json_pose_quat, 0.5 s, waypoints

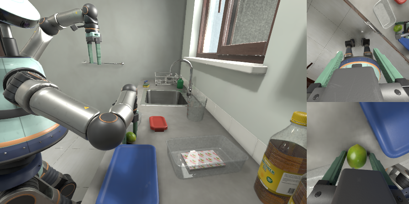R 355 -307 17, -2 0 -100, -98 -18 2, 60. L 347 -26 352, 0 0 -100, 0 -100 0, 80. Camera 15 -791 404, 67 66 -33, 71 -71 3
{"right": {"position": [0.355, -0.307, 0.017], "rotation": [0.008, 0.767, -0.642, -0.008], "gripper": 0.060}, "left": {"position": [0.347, -0.026, 0.352], "rotation": [0.000, 1.000, 0.000, 0.000], "gripper": 0.080}}

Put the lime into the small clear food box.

{"right": {"gripper": 0.039}}
